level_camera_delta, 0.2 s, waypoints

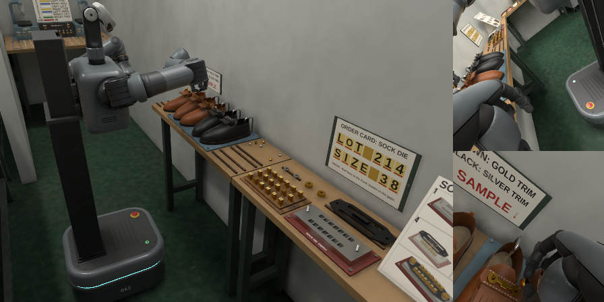R -121 588 1716, 0 100 0, 91 0 43, 0, tips 17 33 108, 25 55 108, 6 44 65, -13 42 58. L -528 609 1832, 2 100 1, -64 0 77, 45, tips 17 -4 124, 27 -88 125, 6 -44 75, -13 -40 66. Base. Camera 1485, 2 48 88, 100 -3 0

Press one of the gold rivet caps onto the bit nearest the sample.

R495503508500500500499t501503499i500496498m500500501r500500500 L500500500500500500499t500500500i500500500m500500500r500500500 B500500500
